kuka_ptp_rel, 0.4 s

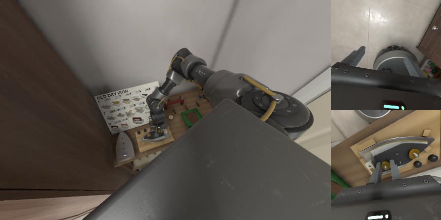R joints 76 27 -131 103 -46 -22 -167, 396 -234 863, 0 0 -100, 52 85 0, 24. L joints 0 4 129 37 3 -41 118, -57 452 570, 0 0 -100, 93 -36 0, 110. Torso joints 924. Base. Head -40 55. Camera 106 -46 1609, 44 -37 -82, -64 -77 0

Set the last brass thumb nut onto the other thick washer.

R: PTP_REL {A1 -1.86, A2 1.65, A3 3.42, A4 0.22, A5 -2.04, A6 -1.48, A7 16.81}
R: GRIP(18.2)
L: PTP_REL {A1 0.02, A2 -0.04, A3 0.02, A4 0.09, A5 -0.03, A6 -0.03, A7 0.00}
